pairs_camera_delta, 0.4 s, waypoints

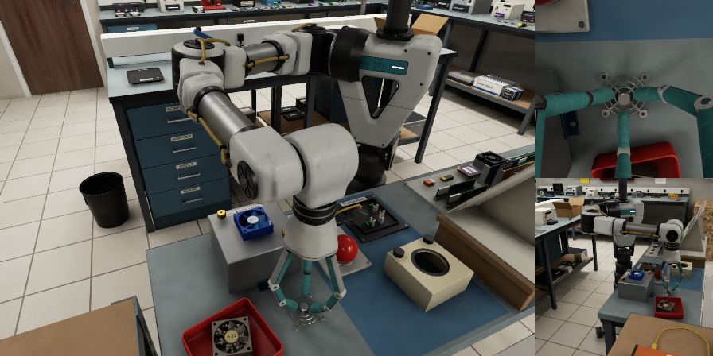R 65 215 578, 0 82 57, -16 56 -81, 26, tips 0 -20 199, 16 9 199, -17 9 199. Camera 531, 0 -83 -56

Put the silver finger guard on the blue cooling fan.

position x=-1 y=+9 z=+5 rotation rx=-0.5 ry=-0.2 rz=+0.4 grip=-6 thumb thumb_x=+0 thumb_y=+3 thumb_z=+0 index index_x=-3 index_y=-1 index_z=+0 middle middle_x=+4 middle_y=-3 middle_z=+0
